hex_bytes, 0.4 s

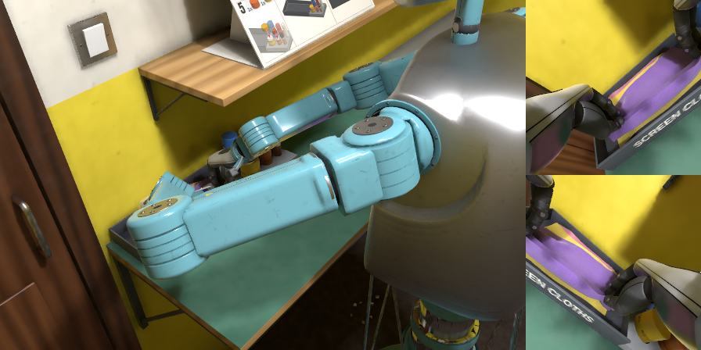R -166 756 970, -10 100 2, -74 -8 67, 0, tips 17 43 122, 22 56 125, 4 55 124. L -296 757 828, -2 100 9, 74 8 -67, 0, tips 14 -45 122, 24 -46 123, 5 -54 126. Base. Camera 813, -5 60 80, 100 9 0

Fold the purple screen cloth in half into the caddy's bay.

8047B87E6826807802FFF80080080080080080080080080080084A7EB800800800FFF7FE80D80D800800800800800800800800800
